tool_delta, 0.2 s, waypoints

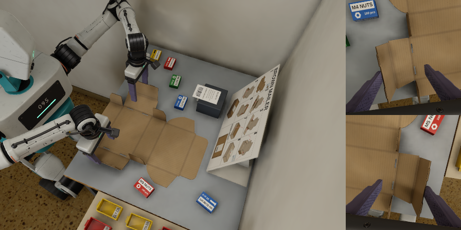R -235 894 397, 3 100 7, -37 7 -92, 96. L -121 895 676, -3 100 -6, -38 -7 -92, 95. Base. Camera 1010, 2 85 52, 100 -3 0

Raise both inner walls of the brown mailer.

R500482488509499500460 L500519488490500500460 B500500500
